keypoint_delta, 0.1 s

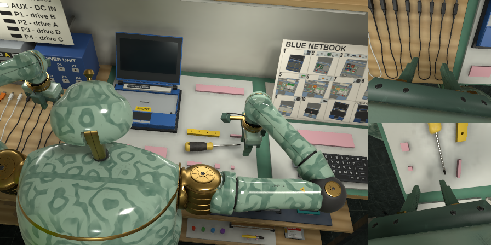R 235 920 593, 0 100 1, -2 -1 100, 46. L -421 871 704, 1 100 6, 97 0 -26, 52. Base. Camera 1842, 3 80 60, 100 -3 0

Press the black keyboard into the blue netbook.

R561500487499500500505499500 L500500500500500500500500500 B500500500
